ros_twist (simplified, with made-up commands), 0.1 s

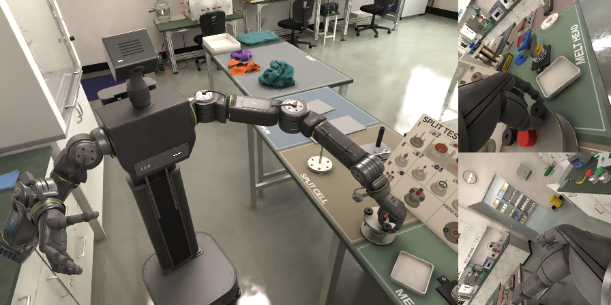R 475 -272 409, 69 73 5, 71 -65 -27, 81, tips 13 -10 103, 18 89 104, 3 90 105, -11 90 102, -24 88 86. L 673 470 92, 0 0 -100, -95 -33 0, 8, tips 4 -24 105, 21 -52 106, 6 -38 62, -8 -35 55, -18 -33 50. Base. Camera 936 -198 852, -70 39 -60, 54 84 -8

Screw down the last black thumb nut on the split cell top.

right_twist: {linear: {x: 0.000, y: 0.000, z: 0.000}, angular: {x: 0.00, y: 0.00, z: 0.00}}
right_gripper: {position: 0.081}
right_thumb: {thumb_x: 0.000, thumb_y: 0.000, thumb_z: 0.000}
right_index: {index_x: 0.000, index_y: 0.000, index_z: 0.000}
right_middle: {middle_x: 0.000, middle_y: 0.000, middle_z: 0.000}
right_ring: {ring_x: 0.000, ring_y: 0.000, ring_z: 0.000}
right_little: {little_x: 0.000, little_y: 0.000, little_z: 0.000}
left_twist: {linear: {x: 0.000, y: 0.000, z: 0.000}, angular: {x: 0.00, y: 0.00, z: 0.00}}
left_gripper: {position: 0.000}
left_thumb: {thumb_x: -0.005, thumb_y: -0.015, thumb_z: 0.004}
left_index: {index_x: 0.000, index_y: 0.000, index_z: 0.000}
left_middle: {middle_x: 0.000, middle_y: 0.000, middle_z: 0.000}
left_ring: {ring_x: 0.000, ring_y: 0.000, ring_z: 0.000}
left_little: {little_x: 0.000, little_y: 0.000, little_z: 0.000}
cmd_vel: {linear: {x: 0.000, y: 0.000}, angular: {z: 0.00}}
